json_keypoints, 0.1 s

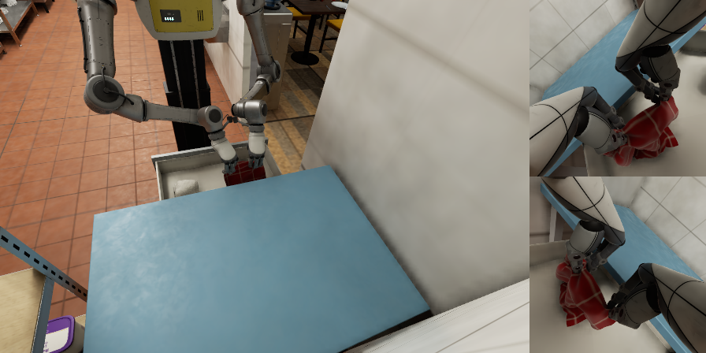R 493 62 855, -5 -1 -100, 95 31 -5, 0, tips 17 42 134, 26 56 136, 7 57 136, -12 51 131. L 497 164 855, -5 1 -100, -97 22 5, 0, tips 17 -39 135, 25 -55 136, 6 -55 137, -12 -52 131. Base. Camera 1196 -134 1642, -59 31 -75, 36 93 10
{"right": {"points": [499.0, 64.1, 974.7, 483.4, 59.3, 855.3, 502.5, 65.5, 854.3], "thumb": [17.1, 42.0, 134.4], "index": [25.6, 55.6, 136.2], "middle": [6.9, 56.9, 136.2], "ring": [-11.5, 51.0, 131.2]}, "left": {"points": [502.4, 163.1, 975.0, 487.0, 166.5, 855.6, 506.5, 162.0, 854.7], "thumb": [16.6, -39.0, 134.5], "index": [24.7, -55.2, 136.0], "middle": [5.9, -55.0, 136.7], "ring": [-11.6, -51.8, 131.5]}, "base": [0.0, 0.0, 0.000]}

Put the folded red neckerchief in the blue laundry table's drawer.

{"right": {"points": [476.4, 66.5, 950.1, 455.2, 59.9, 831.7, 474.2, 66.0, 829.7], "thumb": [18.7, 58.1, 128.6], "index": [22.7, 44.5, 131.8], "middle": [6.3, 51.6, 133.8], "ring": [-11.5, 50.9, 131.2]}, "left": {"points": [480.7, 160.8, 950.8, 459.2, 165.7, 832.4, 478.6, 161.3, 830.4], "thumb": [18.6, -56.5, 128.5], "index": [22.4, -45.6, 131.9], "middle": [5.6, -47.5, 133.1], "ring": [-11.5, -51.9, 131.2]}}
